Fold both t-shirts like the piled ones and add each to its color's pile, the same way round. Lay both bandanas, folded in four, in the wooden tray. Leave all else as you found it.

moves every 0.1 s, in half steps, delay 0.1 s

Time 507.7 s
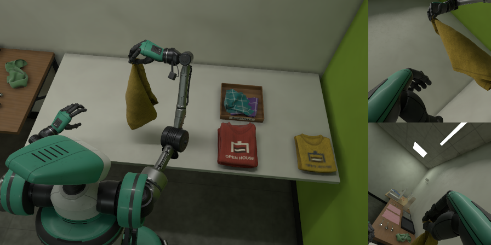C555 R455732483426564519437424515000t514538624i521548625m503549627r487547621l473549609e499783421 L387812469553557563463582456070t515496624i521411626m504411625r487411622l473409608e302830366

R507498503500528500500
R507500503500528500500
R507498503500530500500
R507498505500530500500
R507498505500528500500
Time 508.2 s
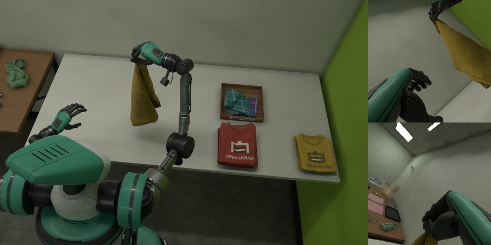C555 R457732484433565536443424531000t514538624i521549625m503549627r487547621l473549609e504789418 L387812469553557563463582456070t515496624i521411626m504411625r487411622l473409608e302830366

R507500503500528498500
R507500503500528498500
R507500503498530500500
R505498503498530500500
R505498503500528498500
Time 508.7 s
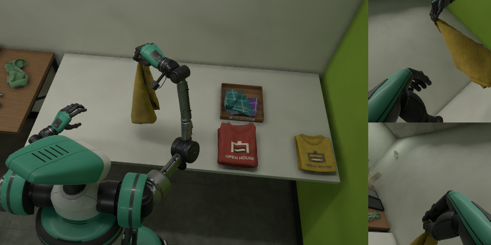C555 R459732486444565552452424544000t514538624i521549625m503550627r487547621l473549609e509792414 L387812469553557563463582456070t515496624i521411626m504411625r487411622l473409608e302830366

R505498505500528498500
R505500505498528500500
R503500504498530500500
R505498503500530498500
R505498503500528498500
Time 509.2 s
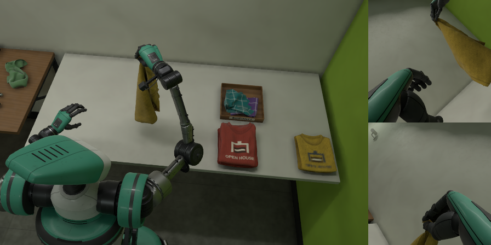C555 R461732488459566563465425556000t514539624i521549625m503550627r487547621l473549609e513792412 L387812469553557563463582456070t515496624i521411626m504411625r487411622l473409608e302830366

R503498504500528498500
R503500504498530500500
R503498504498530500500
R503500504498528498500
R503498504498528498500
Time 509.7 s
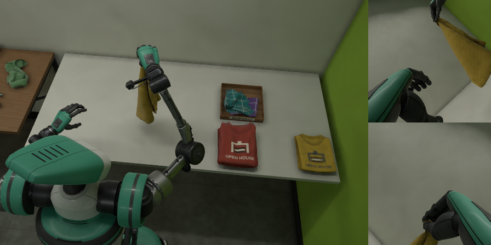C555 R463732489476566571480425563000t514539624i521549625m503550627r487547621l473549609e514790411 L387812469553557563463582456070t515496624i521411626m504411625r487411622l473409608e302830366

R503498504498528498500
R501498504498530498500
R501500504498530498500
R501500504498528500500
R503500505498528500500
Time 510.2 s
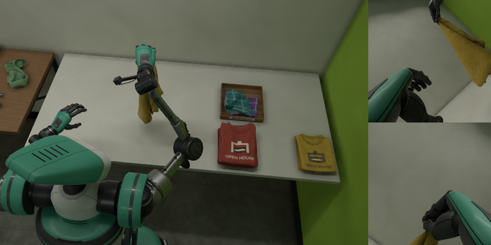C555 R464732490495568573496426568000t514539624i521549625m503550627r487547621l473549609e511785414 L387812469553557563463582456070t515496624i521411626m504411625r487411622l473409608e302830366

R503498505498528498500
R501500506496530499500
R501498504496530501500
R501500504496528501500
R501500504496528499500
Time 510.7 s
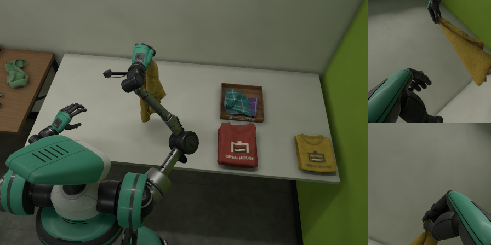C555 R465732491513569571513428568000t514539624i521549625m503550627r487547621l473549609e506780417 L387812469553557563463582456070t515496624i521411626m504411625r487411622l473409608e302830366

R501498504496528499500
R501498506496528501500
R501498506496528501500
R501500506496530501500
R503500505496530501500
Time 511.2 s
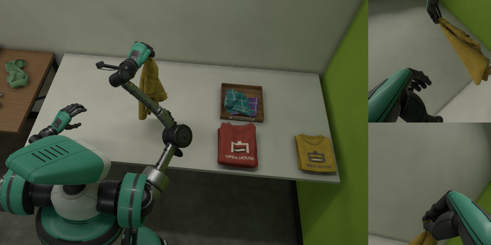C555 R466732493529572563530430565000t514539624i521549625m503550627r487547621l473549609e500774421 L387812469553557563463582456070t515496624i521411626m504411625r487411622l473409608e302830366

R503498504496528503500
R501498504496528503500
R501498506496528503500
R501498506496528501500
R497498505496526501500e470466502
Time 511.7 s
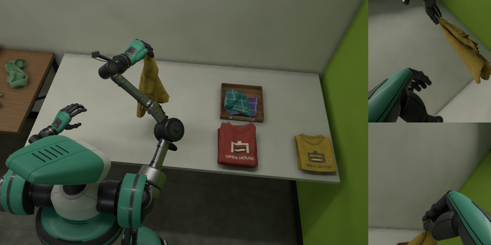C555 R468732494542574552547433557000t513539624i521549625m503550627r487547621l473549609e491768423 L387812469553557563463582456070t515496624i521411626m504411625r487411622l473409608e302830366

R485494505498518498500e497420478 Le500496502
R498494502498518502500e519384453
R516498497499518504500e516408458
R516500497497518507500e495454478
R505502505495520505500e473462487
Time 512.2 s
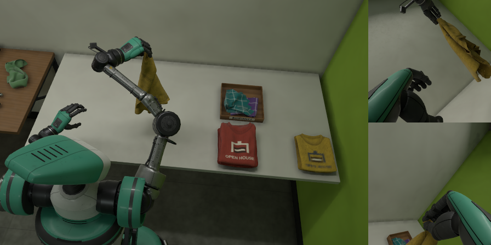C555 R468732495550576542558435549000t513539624i521549625m503550627r487547621l473549609e490750417 L387812468553557563463582457070t515496624i521411626m504411625r487411622l473409608e302829366

R502498508497524505500e458448484
R501496506497528505500e449450482
R501496504497528505500e442460486
R503496504497528505500e436470489
R503498504499526504500e436482495
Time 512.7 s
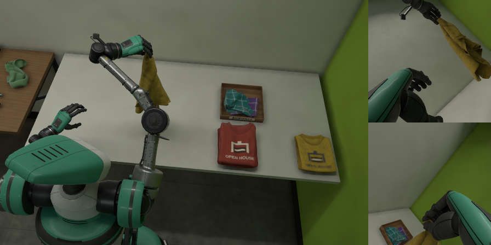C555 R469732496554579528570439537000t513539624i521549625m503550627r487547621l473549609e479739414 L387812469553557563463582456070t515496624i521411626m504411625r487411622l473409608e302829366

R503500504499524504500 L500500500
R501498504499520504500e442502504
R501498504499516504500
R500498500500512502500
hold
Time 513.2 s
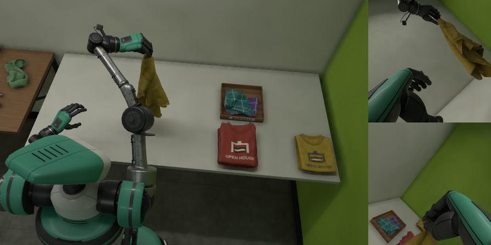C555 R470732496555582516579442523000t513539624i521549625m503550627r487547621l473549609e464738414 L387812469553557563463582456070t515496624i521411626m504411625r487411622l473409608e302829366

R502500500
hold
hold
hold
hold
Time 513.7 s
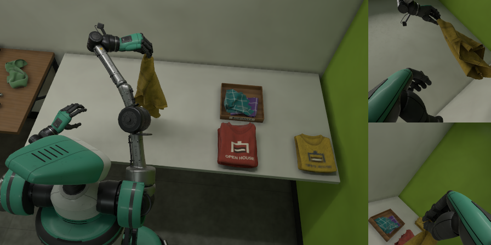C555 R471732496556582514579442521000t513539624i521549625m503550627r487547621l473549609e462738415 L387812469553557563463582456070t515496624i521411626m504411625r487411622l473409608e302829366

hold
hold
hold
hold
hold
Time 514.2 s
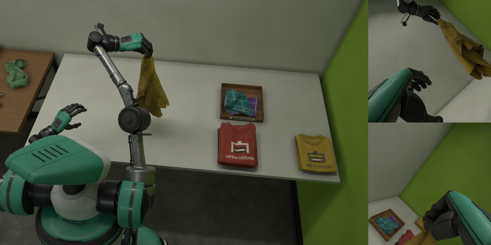C555 R470732496556582514579442521000t513539624i521549625m503550627r487547621l473549609e462738415 L387812469553557563463582456070t515496624i521411626m504411625r487411622l473409608e302829366

hold
hold
hold
hold
hold
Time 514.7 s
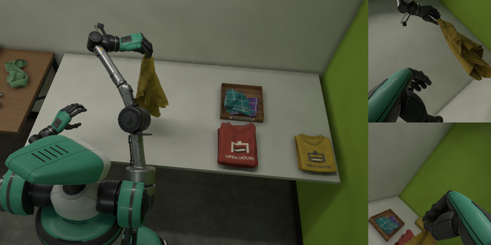C555 R470732496556582514579442521000t513539624i521549625m503550627r487547621l473549609e462738415 L387812469553557563463582456070t515496624i521411626m504411625r487411622l473409608e302829366

hold
hold
hold
hold
hold
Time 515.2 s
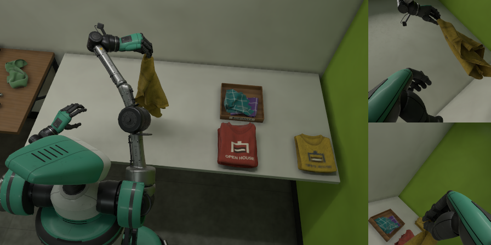C555 R470732496556582514579442521000t513539624i521549625m503550627r487547621l473549609e462738415 L387812469553557563463582456070t515496624i521411626m504411625r487411622l473409608e302829366

hold
hold
hold
hold
hold
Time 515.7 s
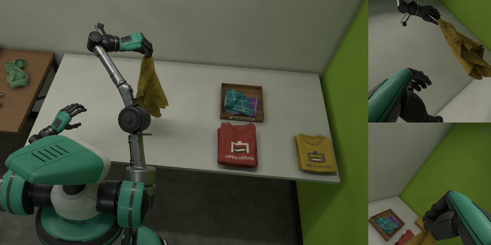C555 R470732496556582514579442521000t513539624i521549625m503550627r487547621l473549609e462738415 L387812469553557563463582456070t515496624i521411626m504411625r487411622l473409608e302829366

hold
hold
hold
hold
hold
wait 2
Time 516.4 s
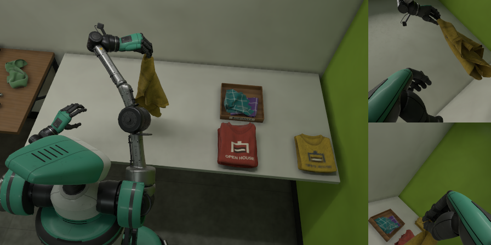C555 R470732496556582514579442521000t513539624i521549625m503550627r487547621l473549609e462738415 L387812469553557563463582456070t515496624i521411626m504411625r487411622l473409608e302829366

hold
hold
hold
hold
hold
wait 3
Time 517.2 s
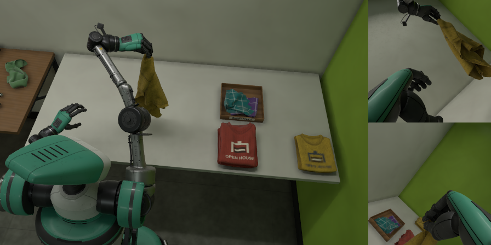C555 R470732496556582514579442521000t513539624i521549625m503550627r487547621l473549609e462738415 L387812469553557563463582456070t515496624i521411626m504411625r487411622l473409608e302829366

hold
hold
hold
hold
L515496501492500500500t500497500m500501500l500502501
L531490504484500499500t500493500i500504500m500505500r500504500l500508501
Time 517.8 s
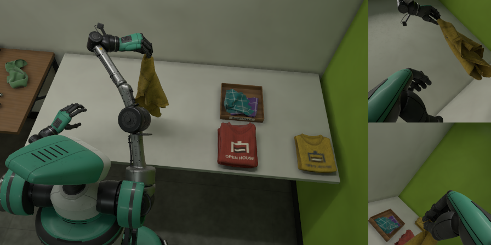C555 R470732496556582514579442521000t513539624i521549625m503550627r487547621l473549609e462738415 L387812469553557563463582456070t515496624i521411626m504411625r487411622l473409608e302829366

L551484508475498497500
L561482508470494494500t500494500i500504500m500505500r500504500l500505500
L565480509467492490500i500504500m500505500r500505500
L563480507467492489500i500505500
L560482506469490486500t500496500i500502500m500501500
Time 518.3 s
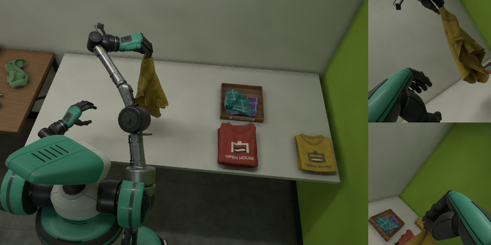C555 R470732496556582514579442521000t513539624i521549625m503550627r487547621l473549609e462738415 L401809470554568549469571436055t515488624i521417626m504418625r487417622l473417609e318842379

L558484504470488484500t501488499i500505499m500502499
L556484503472488481500t500500501i500501500m500501500
L553486501474486481500t500504500
L551486500476484481500
L549486498477484478500e564504523
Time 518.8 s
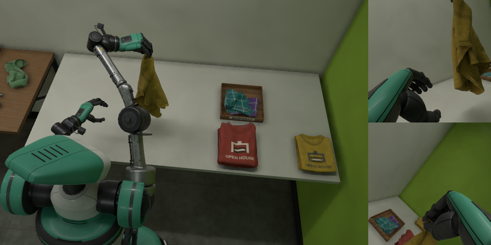C555 R470732496556582514579442521000t513539624i521549625m503550627r487547621l473549609e462738415 L416805471560571538487555418050t515485624i521420625m504420625r487418622l473417609e339847393

L547488498481482475500e543500522
L544490497483482475500e532498518
L542490495484480475500e531498514
L542490493486480474500e533496510
L542492493488480474500e530498508
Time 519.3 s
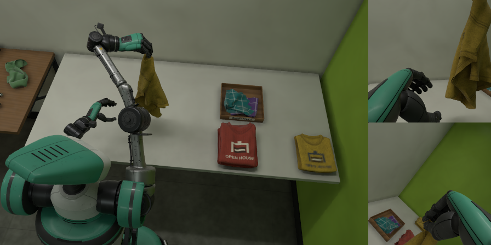C555 R470732496556582514579442521000t513539624i521549625m503550627r487547621l473549609e462739415 L428802470568563537512541409052t515487624i521420626m504420625r487418622l473417609e352848398

L542492493488478474500e530496508
L540492494490478473500e530496506
L538492494492478473500e530496506
L537494492494476473500e528496506
L537494492496476472500e529494510
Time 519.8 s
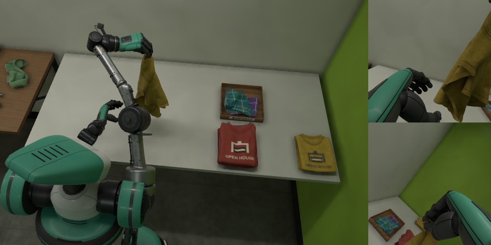C555 R470732496556582514579442521000t513539624i521549625m503550627r487547621l473549609e462738415 L438800469574550546537527411052t515487624i521420626m504420625r487418622l473417609e360847399

L537492492499476474500e529492510
L535494493499476476500e531490512
L535492493501474475500e532488516
L533496493503474475500e532486518
L533496493503474475500e535484519
